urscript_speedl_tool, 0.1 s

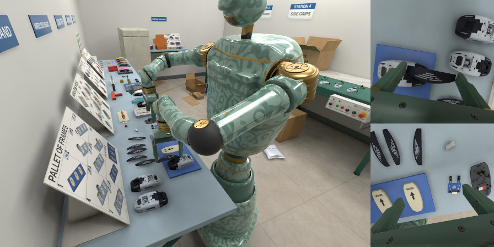R -177 451 870, 0 100 0, -40 0 92, 110. L -58 498 576, 8 95 -29, -94 -3 -35, 93. Base. Camera 583, 1 51 86, 100 -2 0

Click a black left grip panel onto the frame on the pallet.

speedl(in_tool([0.000, 0.000, 0.000, 0.00, 0.00, 0.00]), a=5) # right
rq_move(0) # right
speedl(in_tool([0.044, -0.161, 0.075, 0.12, -0.22, -0.22]), a=5) # left
rq_move(43) # left
set_base([0.000, 0.000, 0.00])
